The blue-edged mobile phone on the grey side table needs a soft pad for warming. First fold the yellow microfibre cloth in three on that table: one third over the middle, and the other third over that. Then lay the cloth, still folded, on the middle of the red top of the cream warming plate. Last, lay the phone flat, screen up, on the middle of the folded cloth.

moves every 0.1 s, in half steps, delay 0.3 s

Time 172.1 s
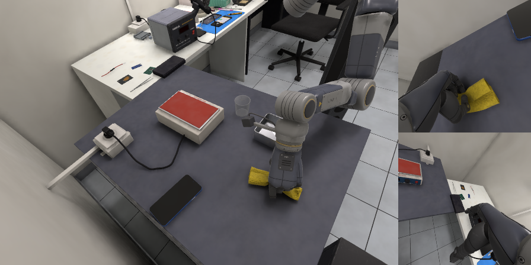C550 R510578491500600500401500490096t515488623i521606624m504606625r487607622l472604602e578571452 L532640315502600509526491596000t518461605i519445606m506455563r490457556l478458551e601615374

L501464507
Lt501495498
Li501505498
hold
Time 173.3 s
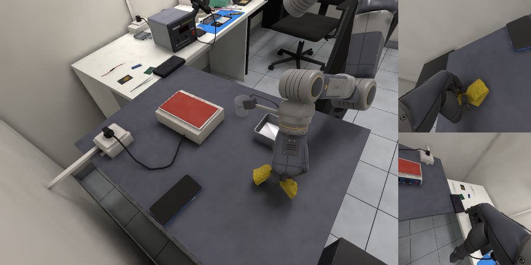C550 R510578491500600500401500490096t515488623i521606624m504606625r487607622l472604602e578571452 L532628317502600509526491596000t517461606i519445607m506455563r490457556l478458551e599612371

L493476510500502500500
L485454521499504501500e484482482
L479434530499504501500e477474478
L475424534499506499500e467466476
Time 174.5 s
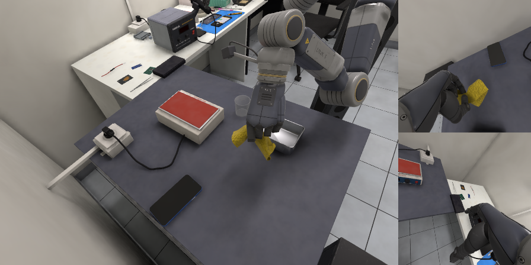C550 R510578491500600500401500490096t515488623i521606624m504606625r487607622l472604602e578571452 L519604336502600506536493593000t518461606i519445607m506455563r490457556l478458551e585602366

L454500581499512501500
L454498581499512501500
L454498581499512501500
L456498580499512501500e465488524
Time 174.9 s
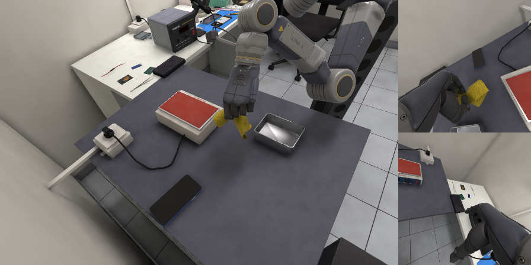C550 R510578491500600500401500490096t515488623i521606624m504606625r487607622l472604602e578571452 L508603353502600505544494590000t518461606i519445607m506455563r490457556l478458551e578601370

L456498580499512501500e465484524
L454498581499512501500e462484530
L454498581499512501500
L456500580499512501500
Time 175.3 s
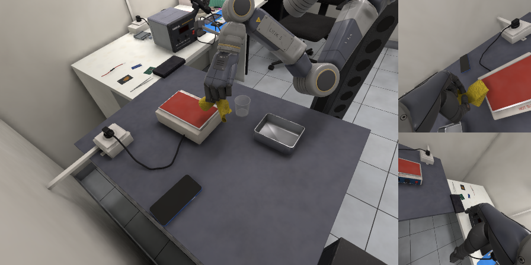C550 R510578491500600500401500490096t515488623i521606624m504606625r487607622l472604602e578571452 L497603371502600504552496585000t518461606i519445607m506455563r490457556l478458551e569599376

L457510573497510503500
L464524560499508501500
L478534537500506503500
L489540514500504503500
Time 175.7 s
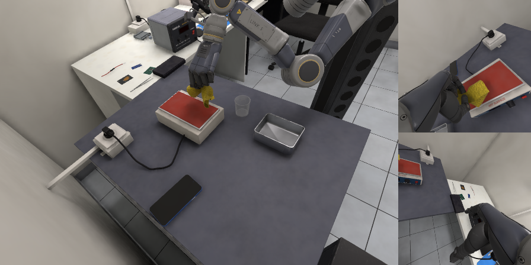C550 R510578491500600500401500490096t515488623i521606624m504606625r487607622l472604602e578571452 L486603389502600502560497580000t518461606i519445607m506455563r490457556l478458551e561596384

L491536494500502500500
L488526483
L486520480
L486518480
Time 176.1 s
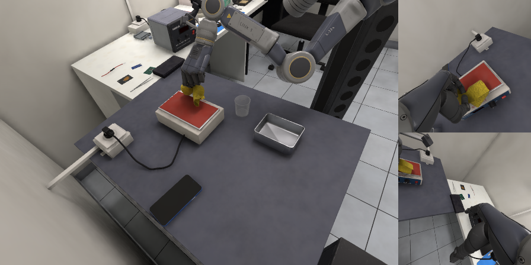C550 R510578491500600500401500490096t515488623i521606624m504606625r487607622l472604602e578571452 L480611397501600501564498577000t518461606i519445607m506455563r490457556l478458551e560597389

L486516480
L486516480
L487516482
L487516485
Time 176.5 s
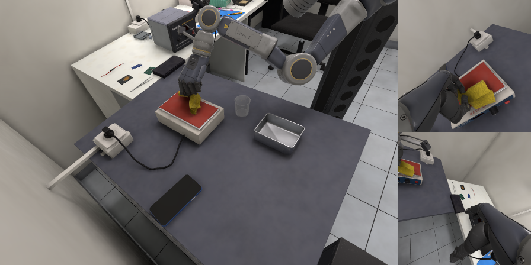C550 R510578491500600500401500490096t515488623i521606624m504606625r487607622l472604602e578571452 L477616393501600501564498577000t518461606i519445607m506455563r490457556l478458551e560598388

L490514487e499494493
L491512489
L491510489
L494510492
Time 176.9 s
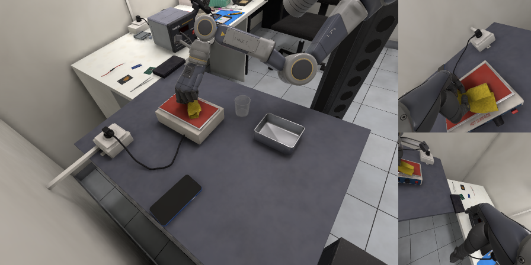C550 R510578491500600500401500490096t515488623i521606624m504606625r487607622l472604602e578571452 L473620389501600502564498577000t518461606i519445607m506455563r490457556l478458551e560598388

L494508494
L496506496
L499502499
hold
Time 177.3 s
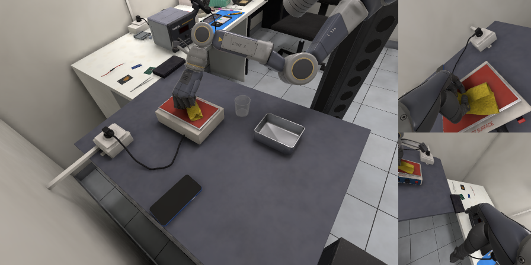C550 R510578491500600500401500490096t515488623i521606624m504606625r487607622l472604602e578571452 L471623386501600502564498577000t518461606i519445607m506455563r490457556l478458551e560597387

hold
hold
L500494503500486500500
L500488503500472500500
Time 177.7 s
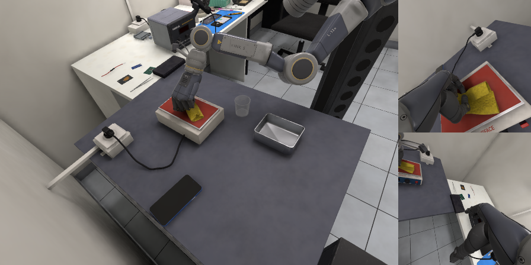C550 R510578491500600500401500490096t515488623i521606624m504606625r487607622l472604602e578571452 L470624385501600501564498577000t518461606i519445607m506455563r490457556l478458551e560597387

L500488506499468501500
L500492506499468501500
L500496503500468500500
L500502503500470500500
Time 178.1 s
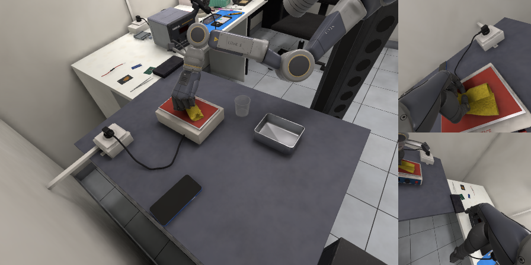C550 R510578491500600500401500490096t515488623i521606624m504606625r487607622l472604602e578571452 L470623385501600502553498585000t518461606i519445607m506455563r490457556l478458551e558595389

L499506504500472500500
L500508503500474500500
L500502503500484500500
L503500503
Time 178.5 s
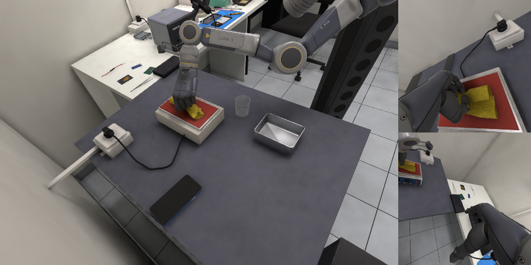C550 R510578491500600500401500490096t515488623i521606624m504606625r487607622l472604602e578571452 L470623386500600502531498595000t518461606i519446607m506455563r490457556l478458551e554591394

hold
hold
hold
hold
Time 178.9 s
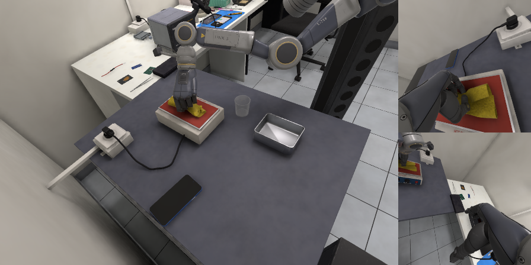C550 R510578491500600500401500490096t515488623i521606624m504606625r487607622l472604602e578571452 L469625386500600502521498598000t517461606i519446607m506455563r490457556l478458551e551589397

L501498499i501504498m500500501r500500501
L501500496t500499499i500500499m500501505r500501502l501502502
L500500492t500508501i499492500m500499507r500501505l500501504
L500498492t500505501i499495501m500501509r500502505l500502505
L500490494t500513501i498488501r500501504
L500484497500502500500t500506500i499495500l500500502
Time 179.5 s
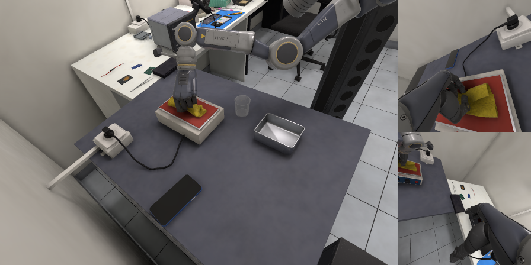C550 R510578491500600500401500490096t515488623i521606624m504606625r487607622l472604602e578571452 L469625385500600502522498598000t517461606i519445607m506456564r490457557l478459551e551589396

L501472499500514500500t500509501i499492500m500500502r500500502l501500502
L503460500499526501500t499505500r500500502
L504450504500530500500r500500502l501500502
L504446507500530500500r500500502
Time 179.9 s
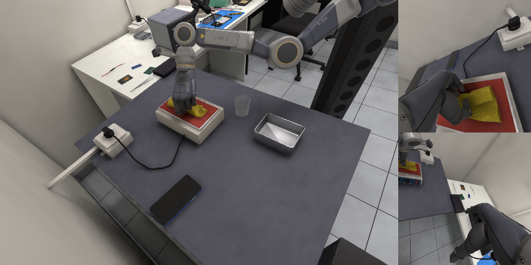C550 R510578491500600500401500490096t515488623i521606624m504606625r487607622l472604602e578571452 L469623383500600502522498598011t517472606i517434608m507457573r490459562l478461556e551588396

L504464507500520500500l500500502
L503488506r500501501
Lr500501501
hold
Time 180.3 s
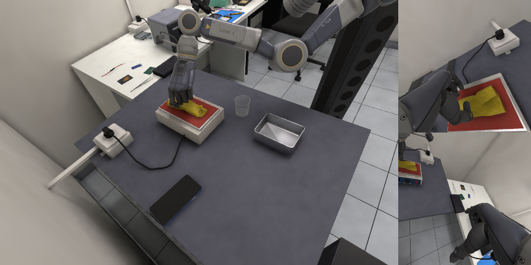C550 R510578491500600500401500490096t515488623i521606624m504606625r487607622l472604602e578571452 L469613384500600502542498591018t517476606i517430608m507457574r490459564l479461559e553588391

hold
Lt501502504i500496506m499500504
Lt501511513i500485514m499495522
Lt501524517i501473516m498478541
